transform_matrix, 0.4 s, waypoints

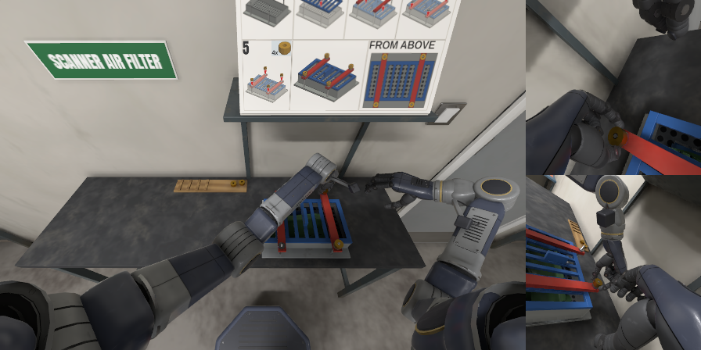R 453 -378 181, 21 31 -93, 53 76 38, 65, tips 15 7 124, 21 86 126, 4 87 125, -12 87 122, -28 89 109. L 547 -243 100, 0 0 -100, -79 62 0, 8, tips 5 -30 125, 26 -61 126, 6 -45 69, -10 -42 62, -22 -41 56. Base. Head 0 49. Camera 112 -3 685, 66 0 -75, 0 -100 0
right matrix: -0.820 0.533 0.211 0.453 0.573 0.758 0.311 -0.378 0.006 0.376 -0.927 0.181; gripper: 0.065; thumb: 0.015 0.007 0.124; index: 0.021 0.086 0.126; middle: 0.004 0.087 0.125; ring: -0.012 0.087 0.122; little: -0.028 0.089 0.109
left matrix: -0.616 -0.788 -0.003 0.547 -0.788 0.616 0.001 -0.243 0.001 0.003 -1.000 0.100; gripper: 0.008; thumb: 0.005 -0.030 0.125; index: 0.026 -0.061 0.126; middle: 0.006 -0.045 0.069; ring: -0.010 -0.042 0.062; little: -0.022 -0.041 0.056
base: 0.000 0.000 0.000
head: 0.001 0.850

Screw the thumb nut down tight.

right gripper: 0.064; thumb: 0.015 0.006 0.124; ring: -0.013 0.087 0.122
left matrix: -0.616 -0.787 -0.003 0.547 -0.787 0.616 0.001 -0.243 0.001 0.003 -1.000 0.100; gripper: 0.005; thumb: -0.002 -0.031 0.124; index: 0.032 -0.060 0.126; little: -0.021 -0.041 0.056
